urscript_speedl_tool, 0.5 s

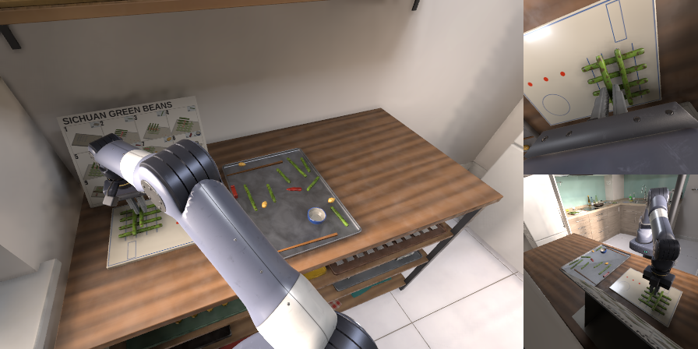R -368 607 476, 1 100 0, -95 0 -33, 10. Base. Camera 674, 0 70 72, 100 0 0

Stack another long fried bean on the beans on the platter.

speedl(in_tool([0.000, 0.000, 0.028, 0.00, 0.00, 0.00]), a=5)
rq_move(238)
set_base([0.000, 0.000, 0.000])
